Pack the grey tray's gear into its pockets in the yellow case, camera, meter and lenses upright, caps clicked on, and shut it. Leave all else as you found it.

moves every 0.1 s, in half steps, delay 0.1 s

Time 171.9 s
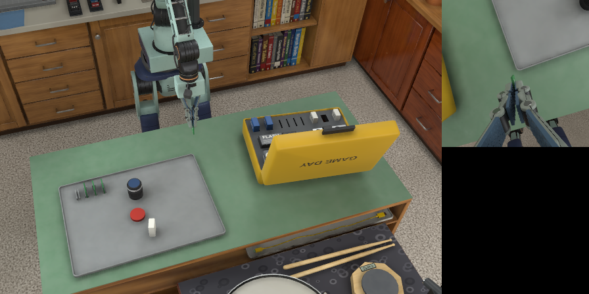C548 R483816568504598482403500475002e455691643

R603496529500502500500
R604498528500502500500e530506493
R602500527501502498500
R599500524501502498500
R604498525
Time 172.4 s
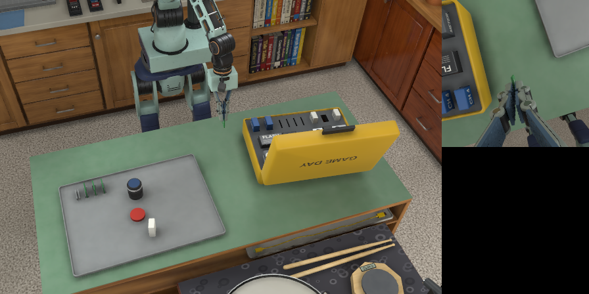C548 R514815576504598483402500478002e467693641

R602500527500502500500
R601500525
R602500524500502497500
R604500525500502497500
R601500525498502499500
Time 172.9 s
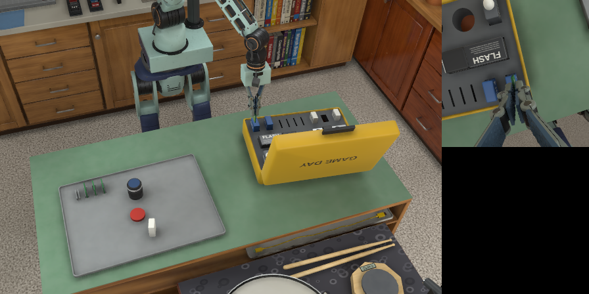C548 R542815583504598483402500480002e481698638

R601502525498502499500
R590520523
R574540518501502498500
R543546510
R515540504
